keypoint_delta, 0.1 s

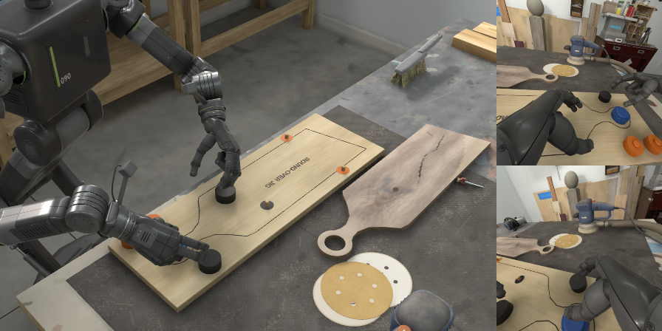R -123 885 823, 46 71 53, 75 1 -66, 70, tips 15 4 124, 23 89 126, 6 89 126, -10 41 62, -22 40 55. L -89 874 1006, -38 71 -59, -84 0 54, 65, tips 15 -7 125, 24 -86 125, 6 -86 126, -10 -40 61, -21 -40 55. Base. Camera 977, 0 64 77, 100 0 0

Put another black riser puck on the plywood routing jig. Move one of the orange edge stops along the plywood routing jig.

R534504478486500506500499509t500499500i500500500m500500500r500500502l500500502 L456501469495499506500499498t499500500i500500500m500500500r500500504l500500501
